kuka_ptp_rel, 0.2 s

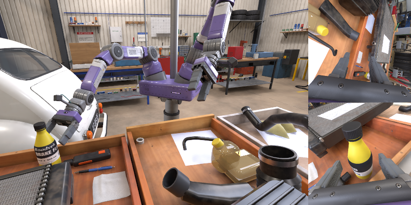R joints 2 76 -9 58 149 17 13, 785 -151 113, 87 17 -46, 19 -98 0, 94. L joints 17 14 -5 123 -38 -14 -105, 526 314 281, 79 -5 -61, 54 -41 73, 50. Torso joints 330. Camera 1063 448 443, -82 -46 -34, -48 88 -2

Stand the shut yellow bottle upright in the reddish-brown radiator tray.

R: PTP_REL {A1 -0.38, A2 -9.53, A3 0.18, A4 13.67, A5 -2.54, A6 1.37, A7 -0.45}
L: PTP_REL {A1 -0.31, A2 0.12, A3 -0.19, A4 -0.11, A5 0.37, A6 0.07, A7 -0.26}
